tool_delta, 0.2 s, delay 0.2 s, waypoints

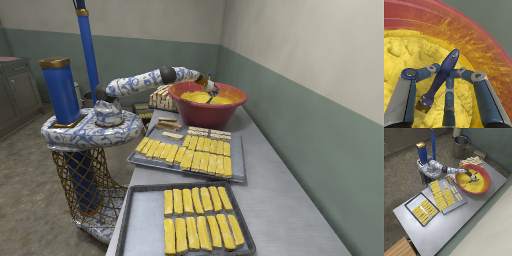R 213 431 1393, 64 57 51, 57 8 -81, 16, tips 0 -26 147, 7 8 142, -7 8 141. Base. Camera 1489, 3 47 88, 100 -7 0

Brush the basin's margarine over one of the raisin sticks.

R517503515500500500486t500535479i500479493m501478493 B500500500
